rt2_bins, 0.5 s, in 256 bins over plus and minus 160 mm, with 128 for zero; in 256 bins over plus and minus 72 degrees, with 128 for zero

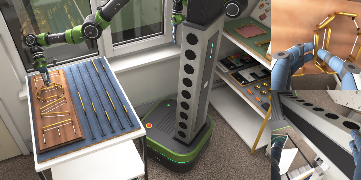R 67 -144 910, -65 27 -71, -76 -20 62, 126, tips 0 -75 146, 12 74 147, -12 74 147. L 491 614 850, -14 8 -99, -85 50 16, 6, tips 0 12 145, 12 -12 146, -12 -12 146. Base. Camera -614 1145 1754, 49 -56 -67, -78 -62 -5

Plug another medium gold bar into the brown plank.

0 128 128 128 128 128 128 0 128 128 128 128 128 128 128 128 128 129 128 132 128 128 128 234 128 129 128 128 127 128 128 127 128 128 128 128
